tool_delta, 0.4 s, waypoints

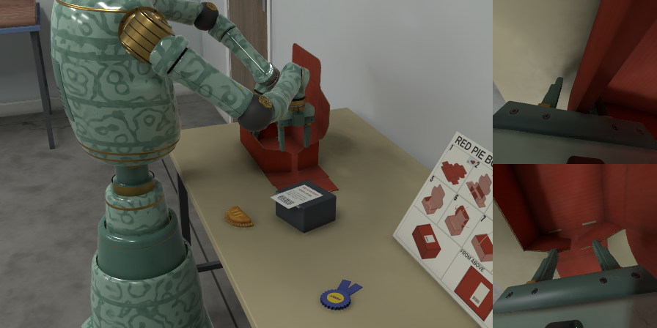R 124 766 1747, 1 100 1, 96 -2 28, 66. L -1 836 2004, -27 96 -4, 30 5 -95, 45. Base. Camera 1638, -1 43 90, 100 2 0

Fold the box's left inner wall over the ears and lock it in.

R500499510501500500501 L494510498498490502500 B500500500
